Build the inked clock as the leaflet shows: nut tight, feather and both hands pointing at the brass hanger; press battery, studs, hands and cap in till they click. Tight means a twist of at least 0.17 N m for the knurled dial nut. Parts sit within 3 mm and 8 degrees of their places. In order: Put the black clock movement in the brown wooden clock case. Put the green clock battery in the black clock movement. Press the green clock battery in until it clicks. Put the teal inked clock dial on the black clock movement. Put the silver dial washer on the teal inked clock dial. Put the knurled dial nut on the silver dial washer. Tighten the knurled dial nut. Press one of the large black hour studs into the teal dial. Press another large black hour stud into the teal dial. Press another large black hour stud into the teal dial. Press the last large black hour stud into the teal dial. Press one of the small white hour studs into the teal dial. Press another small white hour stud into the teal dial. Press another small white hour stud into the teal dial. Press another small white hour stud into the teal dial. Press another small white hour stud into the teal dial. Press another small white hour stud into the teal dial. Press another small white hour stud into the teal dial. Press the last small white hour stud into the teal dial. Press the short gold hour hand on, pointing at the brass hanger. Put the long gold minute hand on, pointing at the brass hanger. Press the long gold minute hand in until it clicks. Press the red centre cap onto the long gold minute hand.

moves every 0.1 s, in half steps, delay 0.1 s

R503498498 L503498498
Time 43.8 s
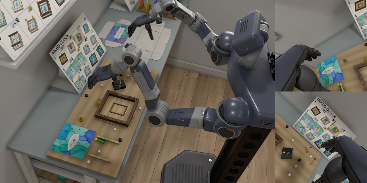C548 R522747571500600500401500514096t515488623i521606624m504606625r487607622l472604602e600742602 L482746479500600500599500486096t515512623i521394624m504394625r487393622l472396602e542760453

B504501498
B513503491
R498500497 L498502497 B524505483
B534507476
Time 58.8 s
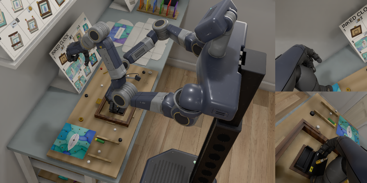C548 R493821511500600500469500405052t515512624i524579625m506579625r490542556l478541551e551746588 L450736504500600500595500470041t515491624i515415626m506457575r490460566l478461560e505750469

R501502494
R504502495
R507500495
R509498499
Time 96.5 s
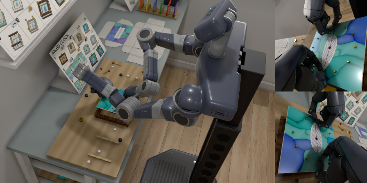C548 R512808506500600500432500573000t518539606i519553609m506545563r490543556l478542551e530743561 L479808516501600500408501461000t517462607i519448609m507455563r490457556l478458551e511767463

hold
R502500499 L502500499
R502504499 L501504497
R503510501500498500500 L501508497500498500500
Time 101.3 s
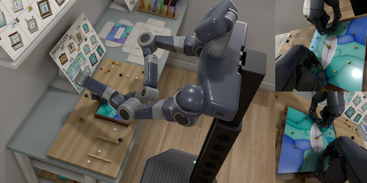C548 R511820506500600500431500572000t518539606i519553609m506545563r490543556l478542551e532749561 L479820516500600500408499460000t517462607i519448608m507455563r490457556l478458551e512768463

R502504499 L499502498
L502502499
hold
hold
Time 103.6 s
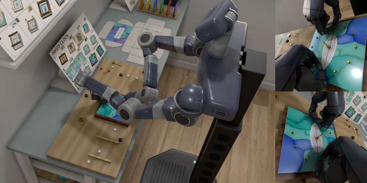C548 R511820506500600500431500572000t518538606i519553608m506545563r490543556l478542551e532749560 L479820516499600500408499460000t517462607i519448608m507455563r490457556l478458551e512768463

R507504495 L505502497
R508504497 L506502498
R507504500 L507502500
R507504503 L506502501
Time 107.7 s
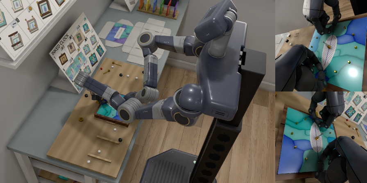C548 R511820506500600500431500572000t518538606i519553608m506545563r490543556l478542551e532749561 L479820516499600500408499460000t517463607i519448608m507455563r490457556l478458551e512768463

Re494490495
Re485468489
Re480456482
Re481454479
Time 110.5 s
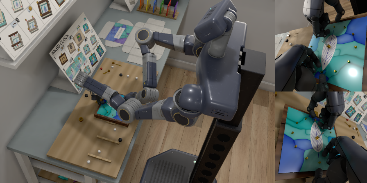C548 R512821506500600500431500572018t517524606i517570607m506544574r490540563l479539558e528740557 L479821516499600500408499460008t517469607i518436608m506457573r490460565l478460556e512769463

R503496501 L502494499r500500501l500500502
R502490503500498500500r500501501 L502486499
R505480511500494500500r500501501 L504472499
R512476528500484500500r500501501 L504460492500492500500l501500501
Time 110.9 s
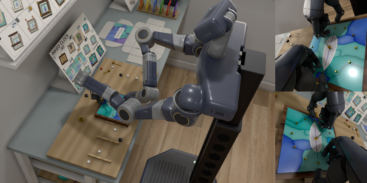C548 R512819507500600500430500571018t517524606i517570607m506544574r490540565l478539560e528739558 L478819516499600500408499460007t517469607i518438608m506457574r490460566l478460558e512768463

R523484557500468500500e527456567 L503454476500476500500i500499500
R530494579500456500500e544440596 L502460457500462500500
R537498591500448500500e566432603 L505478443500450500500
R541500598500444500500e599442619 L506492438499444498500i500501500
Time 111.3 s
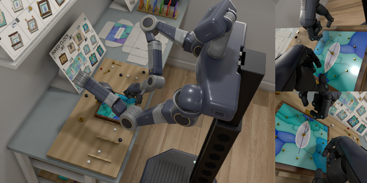C548 R516817521500600500414500550018t517524606i517570607m506543574r491540566l478539560e533730572 L479810510499600500419499441007t517469607i518437608m506457574r490460566l479460559e514775457

R542500600500444500500e638454629 L504498436499442498500
R541500598500444500500e668458617 L503500437500442500500
R539500599500444500500e684450589 L503500437500442500500
R539500599498444501500e680448553 L502500436500442500500
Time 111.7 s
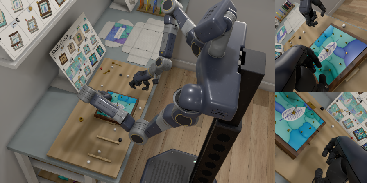C548 R525817543500600500400500509018t517524606i517570607m506543574r490540566l478539560e562719598 L479810496499600500453500412007t517469607i518437608m506457574r490460566l479460559e525788447

R538500600498442501500e651444522 L501500434500442500500
R536500601500442500500 L502500436499442498500
R535500600500444500500 L502500436499442498500
R534500595500446500500 L500500437500442500500
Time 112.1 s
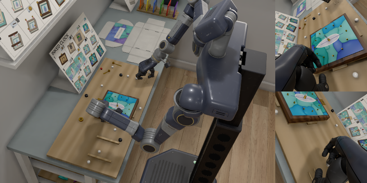C548 R534817565500600500406500465018t517524606i517570607m506543574r490540566l478539560e595707605 L479810482500600500496500400007t517469607i518437608m506457574r490460566l479460559e537795440

R535500585500452500500e557512497 L501500438500442500500
R529502570497460499500e537520501 L503500437498442501500
R520504547499472498500e514522503 L504500436498442501500
R512504524499484498500e504512502 L501500438500446500500
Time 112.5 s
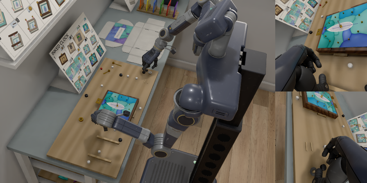C548 R540818583500600500423500436018t517524606i517570607m506543574r490540566l478539560e609708604 L480810468500600500541500409007t517469607i518437608m506457574r490460566l479460559e549799437

R505502507 L500500444500452500500
L501500456500460500500
R501498497 L502500467500470500500
L501500477500480500500
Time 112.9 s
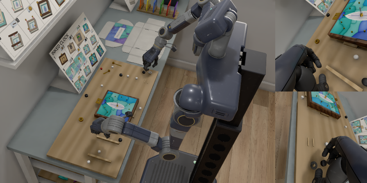C548 R541818585500600499426500432018t517524606i517570607m506543574r490540566l478539560e609710605 L480810457500600500569500428007t517469607i518437608m506457574r490460566l479460559e558801435

L502500489
hold
hold
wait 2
R499500496 L499500496
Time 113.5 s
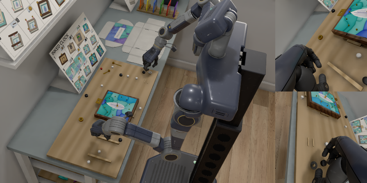C548 R541818585500600499426500432018t517524606i517570607m506543574r491540566l478539560e609710605 L480810455500600500574500432007t517469607i518437608m506457574r490460566l479460559e560801434

hold
R499498496
L502500496
hold
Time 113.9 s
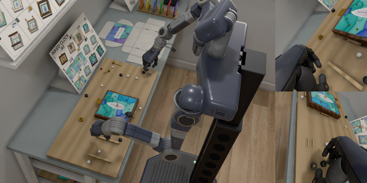C548 R541818585500600499426500432018t517524606i517570607m506543574r490540566l478539560e609710605 L480810455500600500574500432007t517469607i518437608m506457574r490460566l479460559e560801434

hold
R502508499
R502520499501500502500
R502528499
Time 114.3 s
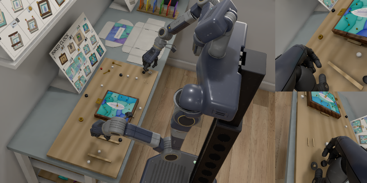C548 R541820585500600500426500432018t517524606i517570607m506543574r491540566l478539560e609711605 L480810455500600500574500432007t517469607i518437608m506457574r490460566l479460559e560801434

R502528499
R502524499
R502520499
R501512497
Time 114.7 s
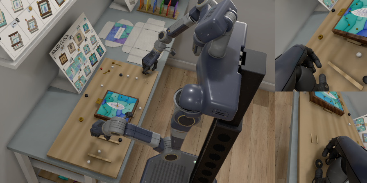C548 R541826585500600500426500432018t517524606i517570607m506543574r490540566l478539560e608716606 L480810455500600500574500432007t517469607i518437608m506457574r490460566l479460559e560801434

R501504497
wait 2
Rt500502500i500499500
Rt500505500i500495500
hold
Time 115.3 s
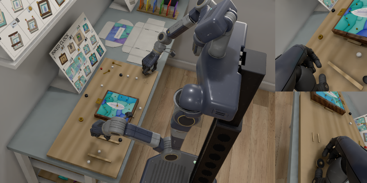C548 R541827585500600500426500432018t517524606i517570607m506543574r491540566l478539560e608718606 L480810455500600500574500432007t517469607i518437608m506457574r490460566l479460559e560801434

Ri500495500
Ri500495500
Rt500501500i500495500
Rt500502500i500495500
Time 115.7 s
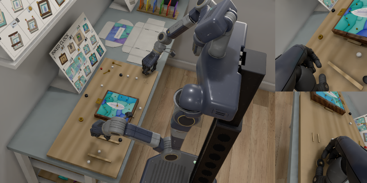C548 R541827585500600500426500432010t517529607i518564608m506543574r490540566l478539560e608718606 L480810455500600500574500432007t517469607i518437608m506457574r490460566l479460559e560801434

Rt500503500i500495500
Rt500500499i500499500
Rt501503498i501496498m500500499r500500499l501501499
Rm500500498r500500498l501501498
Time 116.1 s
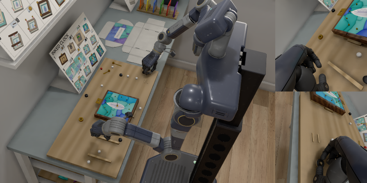C548 R541827585500600500426500432007t517530607i518561609m506543574r490540566l478539560e608718606 L480810455500600500574500432007t517469607i518437608m506457574r490460566l479460559e560801434

Rt501505498i501495497m500500497r500500497
Rt500505498i501494497m500500497l500500498
Ri501493497m500500497r499501498l500500498
Rt500506497i501492496r499501498l500500498
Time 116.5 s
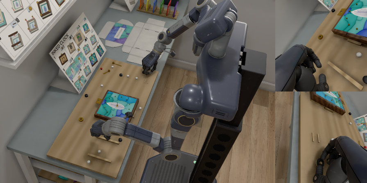C548 R541827585500600500426500432007t518531606i518562608m506543571r491540563l479540557e608718606 L480810455500600500574500432007t517469607i518437608m506457574r490460566l479460559e560801434

hold
Rt500507497i502491495m500501498r500500498l500501498e507510500
Re523526498
Rt500508496i502489494m500500498r500501498e537532497
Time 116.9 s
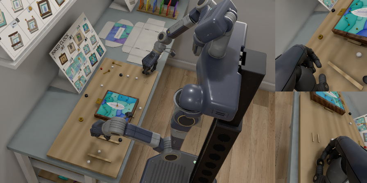C548 R541827585500600500426500432007t518531607i518562608m506544568r490541560l478540555e609718606 L480810455500600500574500432007t517469607i518437608m506457574r490460566l479460559e560801434

Re535538495
Rt500509496i502488494m500500498l500500499e538544491 Le500500500
Rt500510495r500500499e536548489
Re537550487
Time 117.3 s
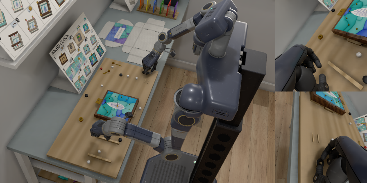C548 R541827585500600500426500432007t518531607i518562608m506544566r490542559l478541554e617726605 L480810455500600500574500432007t517469607i518437608m506457574r490460566l479460559e560801434

Rt501511495i503487493m500500499r500501498l501501499e536560482
Rt501512494i503486492m500501498l501501498e534562479
Re532564476
Re528568471
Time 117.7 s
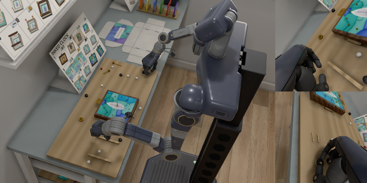C548 R541827585500600500426500432007t518531607i519561608m506545564r490543557l479542552e625738601 L480810455500600500574500432007t517469607i518437608m506457574r490460566l479460559e560801434

Re523572467
R502500499502500499500e518574463
Re513574459
Re507574454
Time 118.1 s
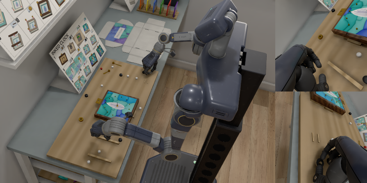C548 R541827585500600500426500432007t518531607i519561608m506545563r490543557l479542551e630754594 L480810455500600500574500432007t517469607i518437608m506457574r490460566l479460559e560801434

Re500574451
Re493572451
Re486570449
Re480568446
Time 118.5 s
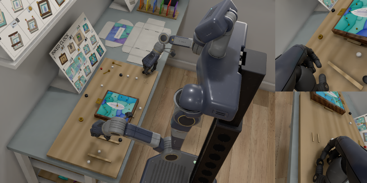C548 R541827585500600500426500433007t518531607i519561608m506545563r490543557l479542551e631770583 L480810455500600500574500432007t517469607i518437608m506457574r490460566l479460559e560801434

Re472564446
Re468558447
Re461552447
Re458548449
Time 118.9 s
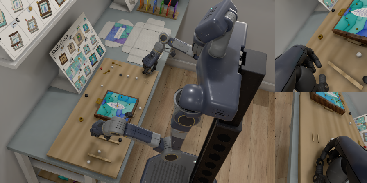C548 R541827585500600500426500433007t518531607i519561608m506545563r490543557l479542551e625784571 L480810455500600500574500432007t517469607i518437608m506457574r490460566l479460559e560801434

Re457542452
Re454534454
Re455528460 L500498500t500502500i500498500
R501486497 L495492506t499509500i499491500
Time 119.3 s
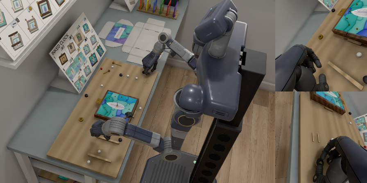C548 R541827585500600500426500432007t518531607i519561608m506545563r490543557l479542551e616794560 L480810455500600500574500432007t517469606i518437608m506457574r490460566l479460559e560801434

R501470497e491502504 L487484514
R501450497 L471492532
R497438492 L453506555
R485440474 L437518568
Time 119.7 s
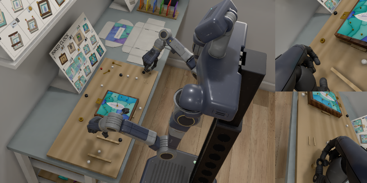C548 R541819585500600500426500432007t518531607i519561608m506545563r490543557l479542551e612795559 L474809460500600500573500432020t516478606i517429608m506457574r490460566l479460559e555801435

R471450454 L432524574
R459468434 L430526575
R451486419 L432524574
R449496412 L439522569
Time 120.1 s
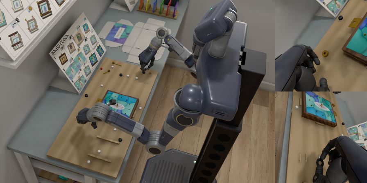C548 R533810573500600501426501432007t518531607i519561608m506545563r490543557l479542551e609794562 L459814477501600500573499432020t516478606i517428608m506457574r490460566l479460559e544798440

R449498412 L446520562
R449498412 L459518546
R447498413 L473516528
R449500412 L489510512
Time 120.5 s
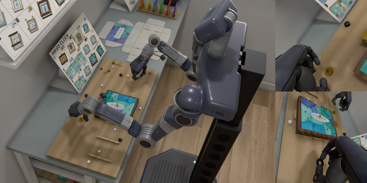C548 R521810554501600501426501432007t518531607i519561608m506545563r490543557l479542551e604796560 L448819489501600500573499432020t516478606i517428608m506457574r490460566l479460559e534793445

R449498412
R447498413 L502498499
R447500413i502485491m500500499r500501499l500500499
R448500414
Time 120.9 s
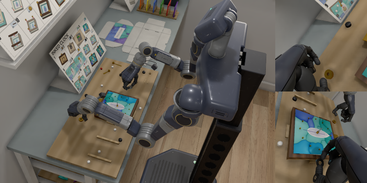C548 R509810534501600501426501432007t518531607i519561608m506545563r490543557l479542551e594795562 L447819490500600500574500432020t516478606i517428608m506457574r490460566l479460559e533792446

R446498415
R451498422e436480513
R458500432e441480507
R469502451e458488500
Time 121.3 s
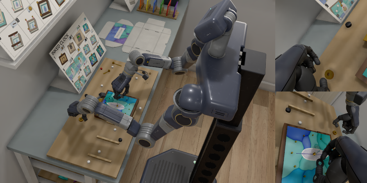C548 R498810516501600501427501432007t518531607i518561608m506545563r490544556l478542551e580791566 L447819490500600500574500432020t516478606i517428608m506457574r490460566l479460559e533792446

R481502469e474494498
R493502486
hold
hold
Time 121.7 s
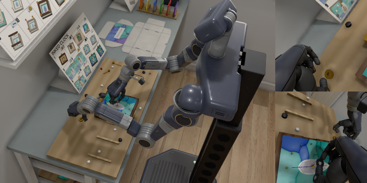C548 R494811510500600501426501432007t518531607i518561608m506545563r490544556l478542551e573789565 L447819490500600500574500432020t516478606i517428608m506457574r490460566l479460559e533793446

hold
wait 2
R501500502
Rt499513493
hold
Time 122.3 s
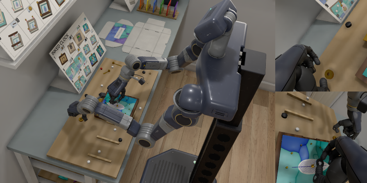C548 R494811511500600501426500432007t518531607i518561608m506545563r490544556l478542551e573789565 L447819490500600500574500432020t516478606i517428608m506457574r490460566l479460559e533792446

hold
R500508500 L502512499
R500520500 L502524499
R500524500 L502530499
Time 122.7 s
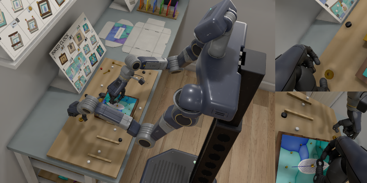C548 R494812511500600500426500432007t518531607i518561608m506545563r490544556l478542551e574790565 L447820490500600500574500432020t516478606i517428608m506457574r490460566l479460559e533793445

R500524500 L502528499
R503522501 L504526499
R503518501 L503520501
R502514499 L502510499
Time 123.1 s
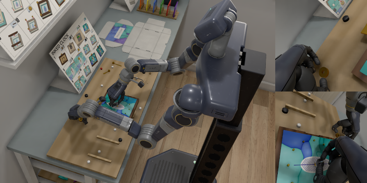C548 R494817511500600500426501432007t518531607i518561608m506545563r490544556l478542551e576791564 L447827490500600500574500432020t516478606i517428608m506457574r490460566l479460559e535794445

R502512499
R502514499
R502512499
hold
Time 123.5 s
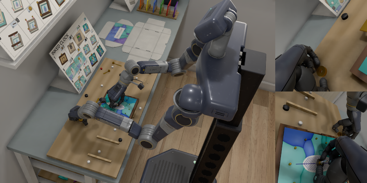C548 R494820511500600500426500432007t517530608i518561608m506545563r490544556l478542551e577792563 L447829490500600500574500432020t516478606i517428608m506457574r490460566l479460559e535794445

R503504501
hold
hold
Lt501495500i501506500
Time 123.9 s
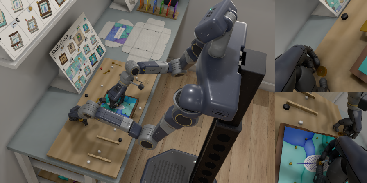C548 R494821511500600500426500432007t517531607i518561608m506545563r490544556l478542551e578792562 L447828490500600500574500432020t516478606i517428608m506457574r490460566l479460559e535794445

hold
Li501506500
Lt500498500i500506500
Li500506500
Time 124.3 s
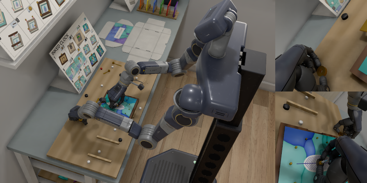C548 R494821511500600500426500432007t517531607i518561608m506545563r490544556l478542551e578792562 L447828490500600500574500432013t517474607i518434608m506457574r490460566l479460559e535794445

Lt500498500i500506500
Lt500499499i501503498
Lt501493497i502507495m500500498r500500497l500500498
Lt501489495i502511493m500500497
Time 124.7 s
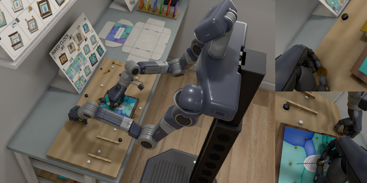C548 R494821511500600500426500432007t517531607i518561608m506545563r490544556l478542551e578792562 L447828490500600500574500432010t517473607i518438609m506457574r490460566l479460559e535794445

Lt501488494m500500497r500500497l500500497
Lt501486494i502514493m500500497r500500497
Lm500500497r500500497l501499498
Lm500500497r500500497l501499498
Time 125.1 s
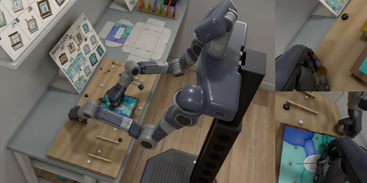C548 R494821511500600500426500432007t517531607i518561608m506545563r490544556l478542551e578792562 L447828490500600500574500432009t518471607i518438608m506457570r490460562l479460556e535794445

Li503515492m500500497r500500497l500499498
hold
R502500499 Lm500500497r500499497l500500498
hold
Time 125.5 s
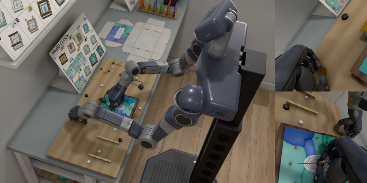C548 R494821511500600500426500432007t517531607i518561608m506545563r490544556l478542551e578792562 L447828490500600500574500432009t518471607i518438608m506457566r491460559l479459553e535794445

Lm500499498l500499498
Lr499499499
hold
Lm500499499r499498499
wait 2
Rt500509496i502489494
Rt500503499i500497499
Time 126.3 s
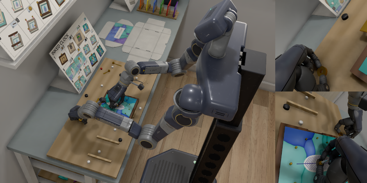C548 R494821511500600501426500432007t517531607i518561608m506545563r490544556l478542551e578792562 L447828490500600500574500432010t518471607i518438608m506455563r490457556l478458551e535794445

Rt500499500i500501500
Rt500497500i500502500
Rt500495501i500504500
Rt500495500i499506500m500500501
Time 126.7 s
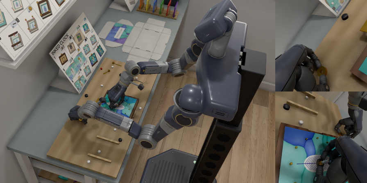C548 R494821511500600501426501432010t517529607i518562608m506545563r490544556l478542551e578792562 L447828490500600500574500432010t518471607i518438608m506455563r490457556l478458551e535794445

Ri499508500m500499505r500500503l500499501
Ri499507499m500499506r500498506l500498505
Ri499505499m500500506r500497507l500499504
Ri500501500m500500506r500499504l501499506
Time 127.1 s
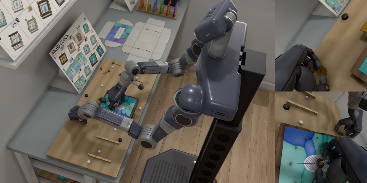C548 R494821511500600500426500432018t517525607i517571607m506544568r490542560l478540554e578792562 L447828490500600500574500432010t518471607i518438608m506455563r490457556l478458551e535794445

Ri500498500m500499505r500500502
Rr500500502l501499504
Rm500500502r500499503l500500502
R501496502r500499501
R501490502t500500499r500499501
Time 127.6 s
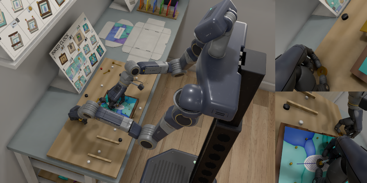C548 R494821511500600500426500432017t517524607i517570607m506543574r490541565l479539559e578792562 L447828490500600500574500432010t518471607i518438608m506455563r490457556l478458551e535794445

R502480499
R502468499
R502452499
R502438499
